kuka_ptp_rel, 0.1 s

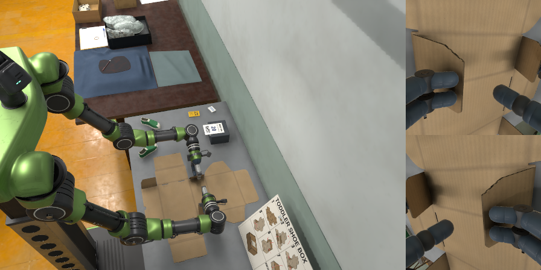R joints 3 23 58 73 -90 81, 597 -64 76, 0 55 -84, -1 -84 -55, 36, tips 0 -29 129, 12 24 130, -12 23 130. L joints 4 24 57 73 -92 80, 599 73 77, -1 -55 -84, -1 -84 55, 36, tips 0 29 129, 12 -23 130, -12 -24 130. Torso joints 701. Base. Camera 375 -738 1444, 18 61 -77, 97 -25 3

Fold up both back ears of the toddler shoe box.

R: PTP_REL {A1 -0.62, A2 1.11, A3 -3.63, A4 -0.53, A5 1.38, A6 -2.40}
R: GRIP(39.2)
R: SET_index({index_x 0.0, index_y 1.9, index_z 0.6})
R: SET_middle({middle_x 0.0, middle_y 0.9, middle_z -0.1})
L: PTP_REL {A1 -0.61, A2 1.13, A3 -3.77, A4 -0.52, A5 1.30, A6 -2.29}
L: GRIP(39.5)
L: SET_index({index_x 0.0, index_y -1.3, index_z 0.2})
L: SET_middle({middle_x 0.0, middle_y -1.4, middle_z 0.1})
